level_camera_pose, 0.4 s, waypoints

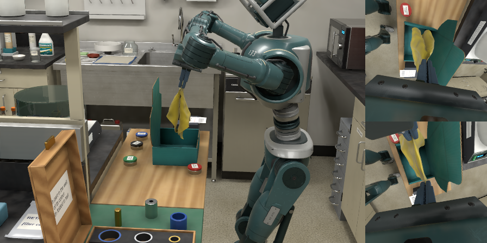R 7 448 1833, -28 95 -11, -96 -27 8, 2. L 1 449 1722, -25 96 14, -96 -26 9, 2. Base. Camera 760, 0 33 94, 100 -1 0
R502612708472595489404473508002 L500612680475596514404474509002 B500500500

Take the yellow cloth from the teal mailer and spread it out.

R502612708472595489404473508000 L500612680475596514404474509000 B494516500
